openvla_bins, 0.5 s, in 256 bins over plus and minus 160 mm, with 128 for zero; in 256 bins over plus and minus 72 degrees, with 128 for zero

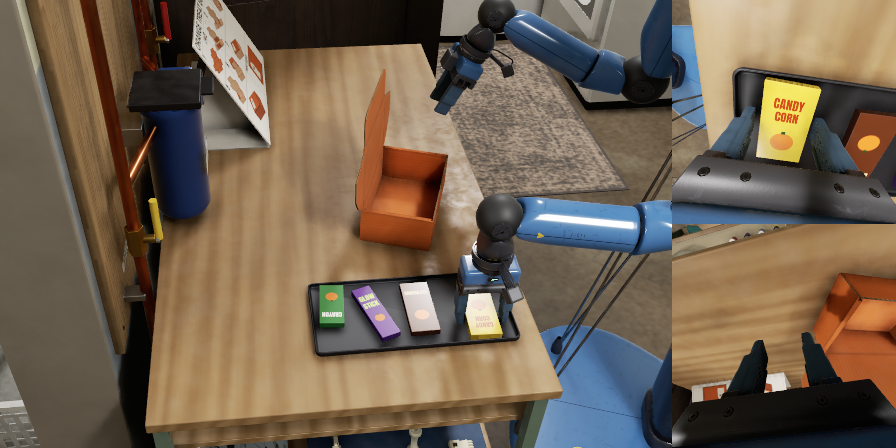R 227 -266 1709, -44 70 56, 8 65 -75, 44. L 259 158 1400, -1 76 65, -100 4 -6, 69. Base. Camera 1822, 1 -76 -65

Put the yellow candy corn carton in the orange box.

128 128 128 128 128 128 118 128 125 126 128 128 128 132 128 128 128
